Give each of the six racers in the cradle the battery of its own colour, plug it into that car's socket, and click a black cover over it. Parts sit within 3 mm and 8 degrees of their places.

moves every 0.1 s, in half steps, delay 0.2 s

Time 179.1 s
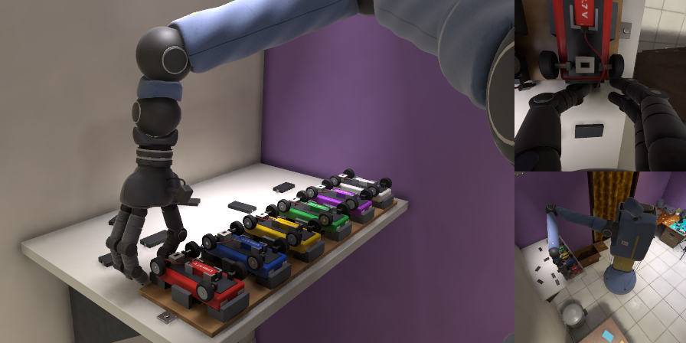C519 R458601418494598483439483423029t500473676i515525678m485525678e557479474

Rt500505500i500494500m500495500
Rt500505500i500494500m500495500
Ri500494500m500495500
Rt500504500i500494500m500495500
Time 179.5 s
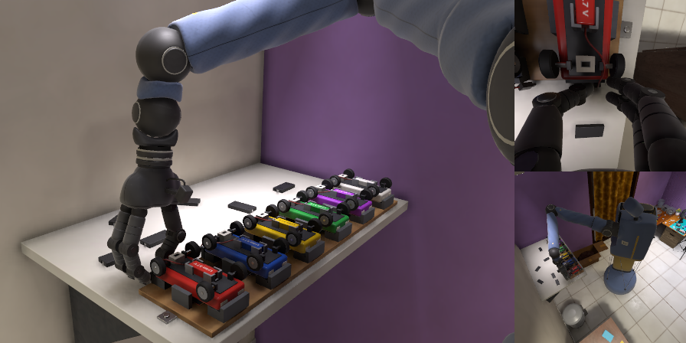C519 R458602418494598483439483423018t500479676i515518678m485520678e556479474

Rt500504500i500494500m500495500
Rt500504500i500499499m500495500
Rt500504500i500500499m500495500
Rt500505500m500495500
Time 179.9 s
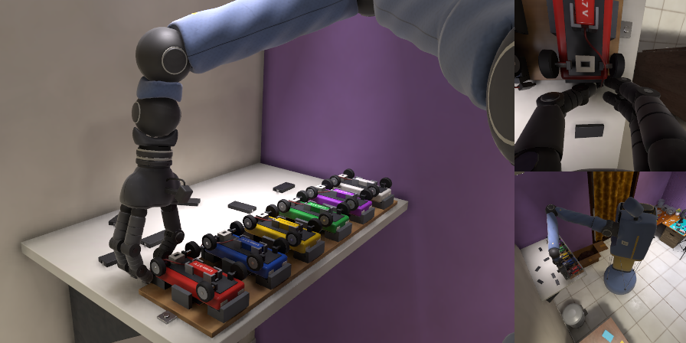C519 R458601418494598483439483423008t500484676i515514679m485514678e556479474

Rt500499500m500495500
Rt500504498i500494498m500497498
Rt500510495i500488496m500493496
Rt500518492i500484494m500489494
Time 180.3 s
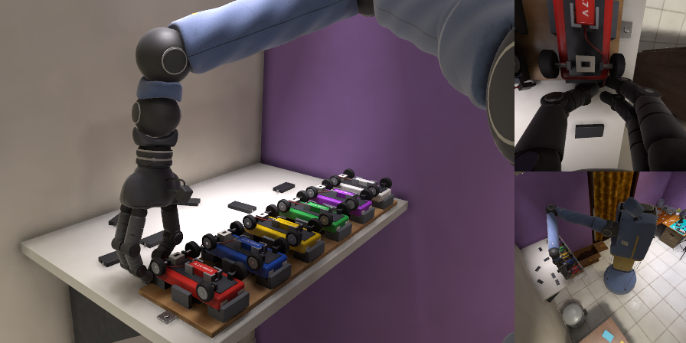C519 R458602418494598483439483423003t500486677i515515678m485509678e556479474

Ri500484493m500490495
Ri500483493
Ri500482492
hold
